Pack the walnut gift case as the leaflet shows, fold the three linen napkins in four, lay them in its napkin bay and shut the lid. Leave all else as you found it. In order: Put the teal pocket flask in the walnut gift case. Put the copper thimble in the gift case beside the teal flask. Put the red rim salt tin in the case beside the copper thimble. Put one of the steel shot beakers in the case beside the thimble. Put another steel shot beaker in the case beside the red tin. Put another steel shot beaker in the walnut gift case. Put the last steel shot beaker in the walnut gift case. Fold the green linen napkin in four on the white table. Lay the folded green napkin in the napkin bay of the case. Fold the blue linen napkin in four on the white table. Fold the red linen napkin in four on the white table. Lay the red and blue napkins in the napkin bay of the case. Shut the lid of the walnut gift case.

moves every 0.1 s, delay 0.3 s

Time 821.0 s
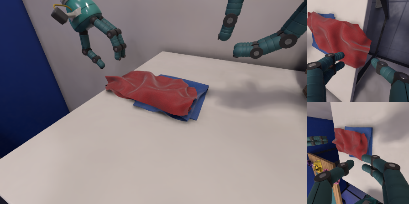C536 R534512311449582526573558464015t500483645i512516647m488516646e601436238 L471533350546586480419550531056t500537646i512464647m488464647e398484303 E526535

L498500502499503497500
L499500501500502499500
hold
hold
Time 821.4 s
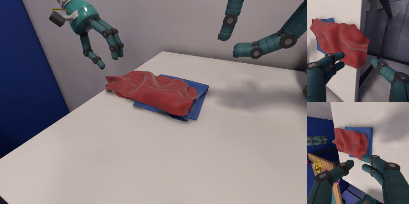C536 R534512311449582526573558464015t500483645i512516647m488516646e601436238 L470533352550583475425556536056t500537646i512464647m488464647e399485304 E526535

hold
L500501500499500499500t500504500i500496500m500496500
L501503501499500497500
L502506502498500496500m500497500
L502508503497500495500
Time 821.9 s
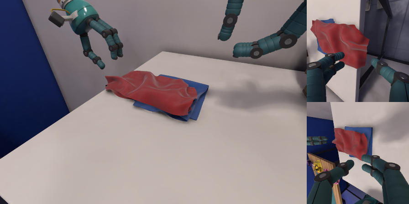C536 R534512311449582526573558464015t500483645i512516647m488516646e601436238 L470534352550583475426556537057t500537646i512464647m488463647e400486304 E526535

L502508503497500494500
L502509502497500494500
L502508502497500494500
L502508503497500494500
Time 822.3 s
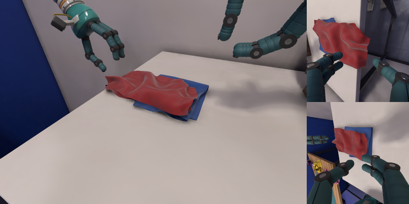C536 R534512311449582526573558464015t500483645i512516647m488516646e601436238 L471536353555579472430562535063t500541646i512460647m488460647e402489304 E526535

L502508503497499494500
L503508503497499494500
L502509503497500494500
L503508502497500494500
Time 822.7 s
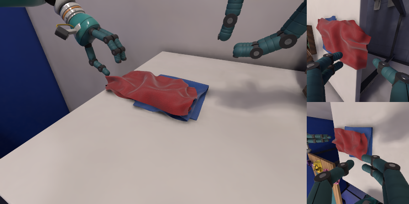C536 R534512311449582526573558464015t500483645i512516647m488516646e601436238 L472539354562572469436570532063t500541646i512460647m488460647e404493304 E526535

L503508500497500495500
L504509499498500495500
L504509499498500495500
L505509498498500496500
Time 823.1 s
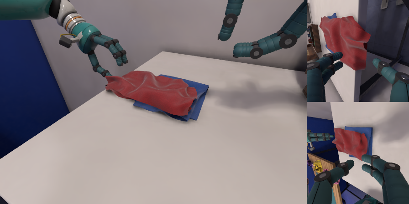C536 R534512311449582526573558464015t500483645i512516647m488516646e601436238 L473543355569564466442577528063t500541646i512460647m488460647e409496304 E526535

L506506497498500497500
L508504496
L508502496e498500500
L508501496
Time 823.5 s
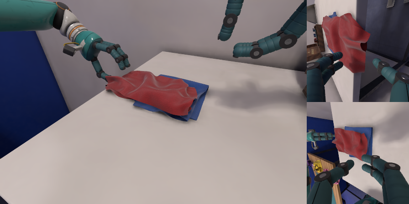C536 R534512311449582526573558464015t500483645i512516647m488516646e601436238 L475546354573558464448581526063t500541646i512460647m488460647e412500304 E526535

L507500496
L507499496
L506500497
L506501497
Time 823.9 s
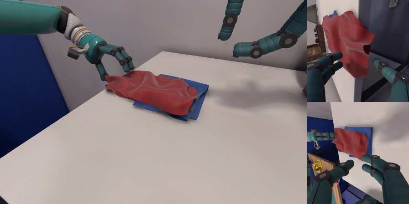C536 R534512311449582526573558464015t500483645i512516647m488516646e602436238 L479547352573558463448582525063t500541646i512460647m488460647e411500304 E526535

hold
hold
hold
L499499501t500492500i500508500m500508500
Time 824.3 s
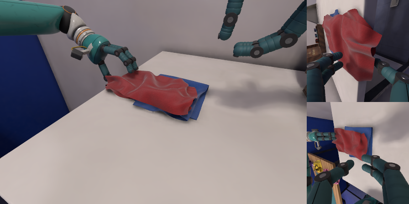C536 R534512311449582526573558464015t500483645i512516647m488516646e602436238 L481547351573558463448582525063t500541646i512460647m488460647e411500304 E526535

L498499501t500488500i500512500m500512500
L498499501t500488500i500512500m500512500
L498499501t500488500i500512500m500512500
Lt500493499i500505499m500505499
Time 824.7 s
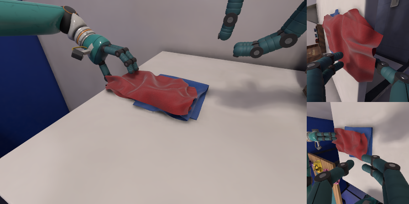C536 R534512311449582526573558464015t500483645i512516647m488516646e602436238 L481547351573558464448582525051t500534646i512466647m488466647e411500304 E526535

L499498500t500493498i500505499m500505499
L499498500t500493498i500504499m500505499
L499499501
L499499501
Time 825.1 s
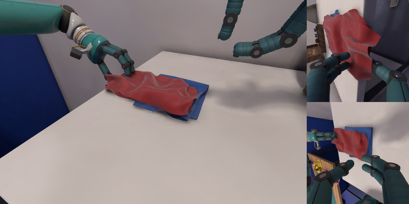C536 R534512311449582526573558464015t500483645i512516647m488516646e602436238 L480546351573558464448582525032t500525645i512476646m488476646e410500304 E526535

L499499501t500497500i500503500m500502500
L498499501t500497500m500502500
Lt500497500
L498499501t500497500i500502500m500502500
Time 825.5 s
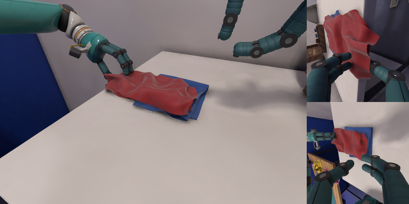C536 R534512311449582526573558464015t500483645i512516647m488516646e602436238 L480546352573558463448582525024t500520644i512479646m488480646e410500304 E526535

L498499501t500497500i500503500m500503500
Lt500499500i500502500m500502500
hold
hold
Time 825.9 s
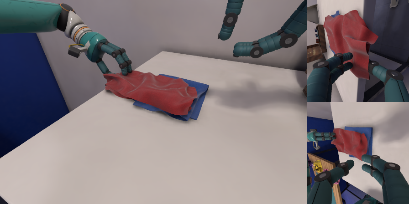C536 R534512311449582526573558464015t500483645i512516647m488516646e602436238 L479545352573558464448582525018t500517644i512482646m488483646e410499304 E526535

L499499500t500495499i500504499m500504499
L498498501t500493498i500506499m500506499
L498498501t500493497i500506498m500506498
L498498501t500493498i500506499m500506499
L498498501t500494499i500505499m500505499
L498498501t500495499i500504499m500504499
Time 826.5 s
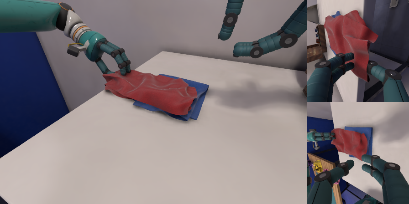C536 R534512311449582526573558464015t500483645i512516647m488516646e602436238 L478545352573558464448582525007t500512643i512487645m488487645e410499304 E526535

Lt500494498i500505498m500505498
Lt500493498i500506499m500507498
Lt500493497i500506498
Lt500492496i500507498m500508497
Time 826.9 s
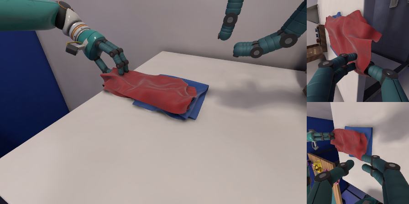C536 R534512311449582526573558464015t500483645i512516647m488516646e602436238 L477544353573558464448582525000t500507642i512492644m488491644e410499304 E526535

Lt500490495i500508497m500510496
Li500509497
Lt500489495m500510496
Lt500488494i500510496m500511496
Lt500487493i500511495m500512495
Lt500486493i500512495
Lt500485492m500513494
Lt500484491i500513494m500514493
Lt500483490i500514493
Lm500515493
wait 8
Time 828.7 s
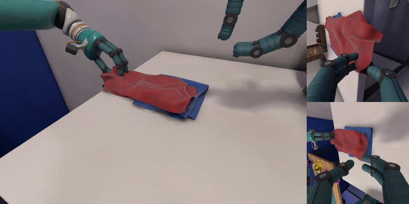C536 R534512311449582526573558464015t500483645i512516647m488516646e602436238 L477544353573558464448582525000t500506643i512494645m488494645e410499304 E526535

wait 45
R502499499 L500497500501500501500
R504498498 L501493499502500502500
R507497496 L502487499502500503500
R509497495500500501500 L503483498503500505500
R511497494 L504480498504500506500
R511497494500500501500 L505481497504500506500
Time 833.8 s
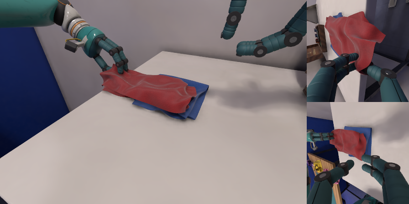C536 R536511310449582526573558464015t500483645i512516647m488516646e603435237 L478541352571560465446580527000t500506643i512494645m488494645e408497304 E526535

R511496494501500501500 L505483496504500506500
R511496494501500501500 L506485496505500506500
R511496494 L507487496505500506500
R510497495500500501500 L507488495504500507500e497486503
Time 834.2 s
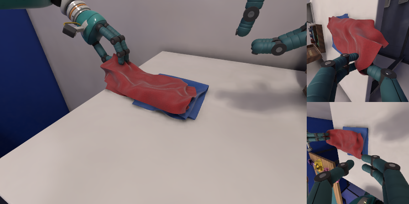C536 R540510307447581527572559464015t500483645i512516647m488516646e607436232 L480533351566569469439573531000t500506643i512494645m488494645e404492304 E526535

R510497495 L507489495504500507500e498485503
R510497495500500501500 L508489495505500506500
R510496495501500501500 L508489495505500506500
R509497495 L508490495504500507500
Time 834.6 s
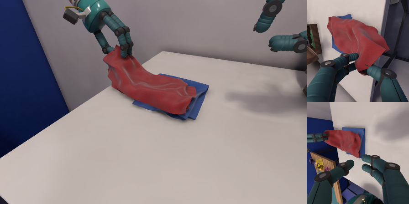C536 R545508305446580527571560464015t500483645i512516647m488516646e610436228 L482528349558577474432564536000t500506643i512494645m488494645e403486305 E526535

R509497495500500501500 L508491495504501507500
R509497495 L508492495504501507500
R508497496500500501500 L509493495504500507500
R507497496 L510495494505500507500
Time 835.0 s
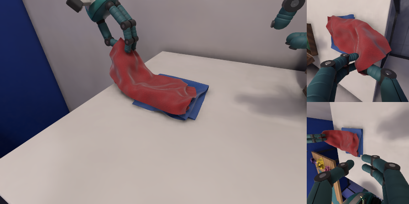C536 R549507303445579528571561465015t500483645i512516647m488516646e613437224 L486524347550584479426554541000t500505643i512494645m488494645e404482307 E526535

R507499496501500501500 L510496494505500506500
R508498496 L509496494504500506500
R507498496 L509496494504500507500
R507497497500500501500 L510496494505500507500
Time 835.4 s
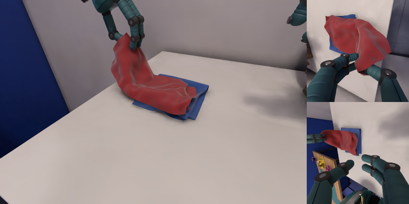C536 R552506301444578529570563465015t500483645i512516647m488516646e615438220 L490522345541590485421543544000t500505643i512494645m488494645e406479309 E526535

R507498497 L510496493505500507500
R508498496 L510496494504500507500
R507498496500500501500 L510496494504500506500
R507498496 L510497494504500506500
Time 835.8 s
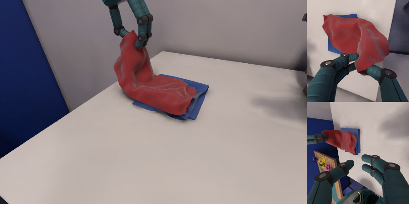C536 R556505300443577529569564465015t500483645i512516647m488516646e617439217 L494520342531595492417532546000t500505643i512494645m488494645e411477311 E526535

R507498497501500501500 L511499494505500507500
R506498497 L511500493505500507500
R506498497 L511502492504500507500
R506498496500500501500e501498495 L511503493504500507500
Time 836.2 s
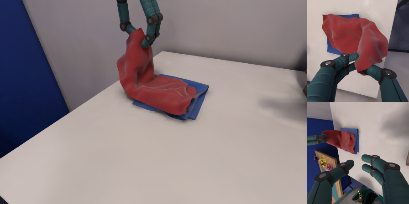C536 R559504298442576529568565466015t500483645i512516647m488516646e618439214 L498519340522598498415520548000t500505643i512494645m488494645e417475313 E526535

R506499496 L512504493505500506500
R506499497 L512504493505500506500
R506499497500499501500 L512504493504500507500
R506499497 L511503493504501507500
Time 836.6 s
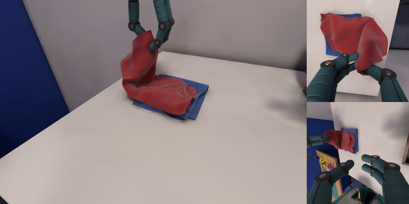C536 R561503296442575530567566466015t500483645i512516647m488516646e619439212 L503520337512599504413508549000t500505643i512494645m488494645e424474315 E526535

R506499496501500501500 L511503493505500507500
R505499496 L511503493505500506500
R504499497 L509503495504500505500
R502499499 L506502497502500503500
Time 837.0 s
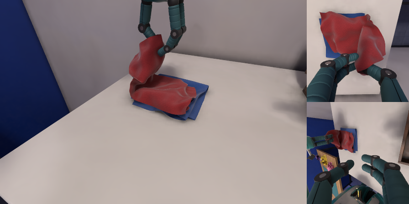C536 R564503295440575530567567467015t500483645i512516647m488516646e620440209 L507522334502599511413496549000t500505643i512494645m488493645e433474316 E526535

R501499500
hold
hold
hold
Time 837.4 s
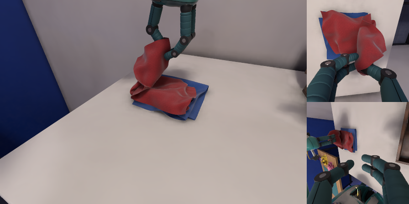C536 R565502294440574530567567467015t500483645i512516647m488516646e621440208 L510523333497599515413490549000t500505643i512494645m488493645e438474317 E526535

hold
hold
hold
L500500500500499500500
L501500499500497500500
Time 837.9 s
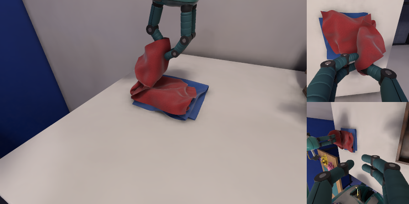C536 R565502294440574530567567467015t500483645i512516647m488516646e621440208 L510523333497599515413490549000t500505643i512494645m488493645e437474317 E526535

L501500499500496500500
L501500500500495500500
L501500500500495500500
L501500499499495501500
L501500499499495501500e503497501
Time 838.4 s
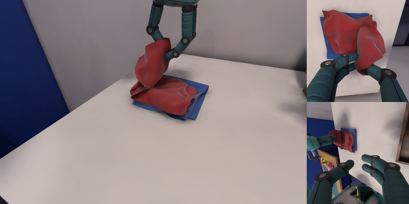C536 R565502294440574530567567467015t500483645i512516647m488516646e621440208 L510523332496599514411490545000t500505643i512494645m488494645e438474317 E526535

L501500500500494500500
L501500500500494500500
L501500499500495500500
L501501499500495500500
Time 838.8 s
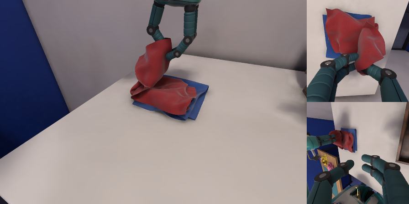C536 R565502294440574530567567467015t500483645i512516647m488516646e621440208 L510523332494599513408490538000t500505643i512494645m488494645e440473317 E526535

L500501500500495500500
L500500500499494500500
L501500500499494500500
L501500499500495500500
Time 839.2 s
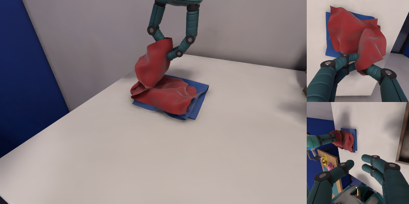C536 R565502294440574530567567467015t500483645i512516647m488516646e621440208 L511523332493599513405490530000t500505643i512494645m488494645e441473317 E526535

L501500499500495500500
L501500499500495500500
L501500500500495500500
L501500500500495500500
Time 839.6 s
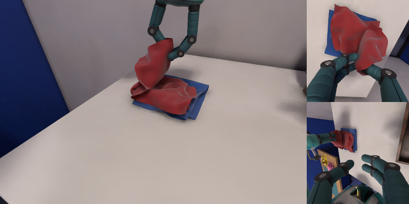C536 R565502294440574530567567467015t500483645i512516647m488516646e621440208 L511523332492599511403490523000t500505643i512494645m488494645e441474317 E526535

L501500499499494500500
L501500499499494501500e503496500
L501500500500495501500
L501500500500495500500e501492500
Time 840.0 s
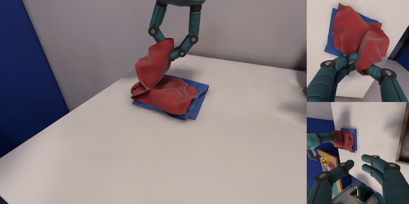C536 R565502294440574530567567467015t500483645i512516647m488516646e621440208 L511523332492599510402490515000t500505643i512494645m488494645e442474317 E526535

L500501499500494500500e501492500
L501500500500494500500
R500501500 L501500500499495500500
L501500500499495500500
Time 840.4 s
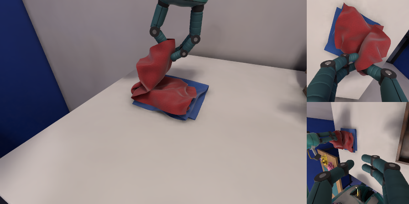C536 R565502294440574530567567467015t500483645i512516647m488516646e621440208 L512523331490599509401489507000t500505643i512494645m488494645e443471317 E526535

L501500500500495500500
L501500499500495500500
L501500499500494500500
L501500500500494500500
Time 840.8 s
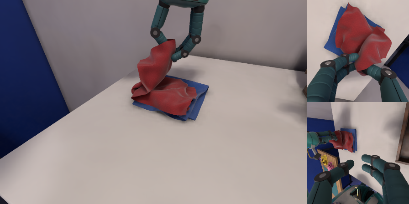C536 R565503294440574530567567467015t500483645i512516647m488516646e621440208 L512524331489599507401489499000t500505643i512494645m488494645e444471317 E526535

L501500500500495500500
L501500499499495500500
L501500499499495500500
L501500499500495500500
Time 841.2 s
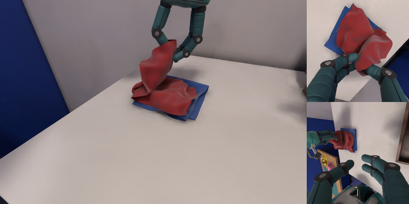C536 R565503294440574530567567467015t500483645i512516647m488516646e621440208 L512524331489599506401489490000t500505643i512494645m488494645e445472317 E526535

L500500500500494500500
L500501500500494500500
L501501500500495500500
L501500499500495500500
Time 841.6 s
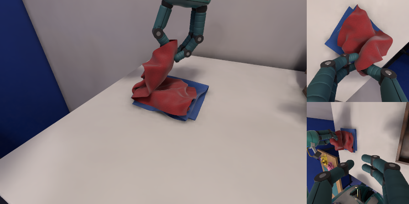C536 R565503294440574530567567467015t500483645i512516647m488516646e621440208 L513524330488599505402489483000t500505643i512494645m488494645e446472316 E526535

L501500499499494499500
L500501500499495499500
L500501500500495500500
L501500500500494500500
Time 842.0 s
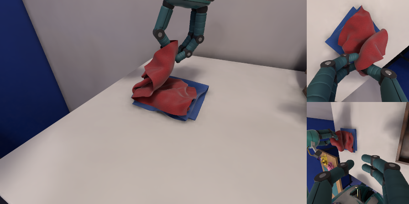C536 R565503294440574530567567467015t500483645i512516647m488516646e621440208 L513524330488599503404489475000t500505643i512494645m488494645e446472316 E526535

L501500500500494500500
L501500500500495499500
L501501499500495499500
L500501499499495500500
